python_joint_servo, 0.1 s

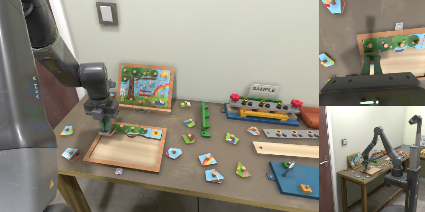R joints -20 40 101 0 38 20, 485 85 853, 0 0 -100, -1 -100 0, 10. Torso joints 449. Base. Camera 27 -186 1331, 79 12 -60, 16 -99 2
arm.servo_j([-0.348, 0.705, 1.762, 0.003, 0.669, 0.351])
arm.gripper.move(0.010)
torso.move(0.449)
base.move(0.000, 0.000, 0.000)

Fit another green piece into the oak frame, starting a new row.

arm.servo_j([-0.344, 0.723, 1.762, 0.004, 0.653, 0.268])
arm.gripper.move(0.000)
